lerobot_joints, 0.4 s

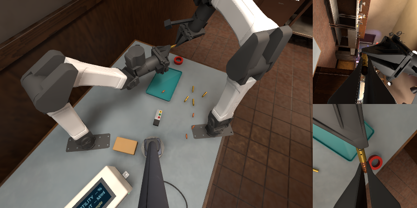R joints 12 13 69 81 80 79, 409 -150 234, 25 24 -94, 87 37 33, 7. L joints 51 11 127 -48 77 -94, 396 -110 230, 43 -90 1, -7 -2 100, 9. Camera -96 -6 626, 47 -5 -88, -10 -99 0
{"right_j1.pos": 12.2, "right_j2.pos": 12.6, "right_j3.pos": 68.6, "right_j4.pos": 81.3, "right_j5.pos": 79.8, "right_j6.pos": 79.3, "right_grip.pos": 9, "left_j1.pos": 50.9, "left_j2.pos": 11.0, "left_j3.pos": 126.5, "left_j4.pos": -48.2, "left_j5.pos": 76.5, "left_j6.pos": -93.9, "left_grip.pos": 11}

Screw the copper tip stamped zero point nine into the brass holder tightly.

{"right_j1.pos": 12.2, "right_j2.pos": 12.6, "right_j3.pos": 68.5, "right_j4.pos": 81.4, "right_j5.pos": 80.3, "right_j6.pos": 79.3, "right_grip.pos": 2, "left_j1.pos": 50.7, "left_j2.pos": 13.0, "left_j3.pos": 127.3, "left_j4.pos": -51.5, "left_j5.pos": 76.1, "left_j6.pos": -108.7, "left_grip.pos": 0}
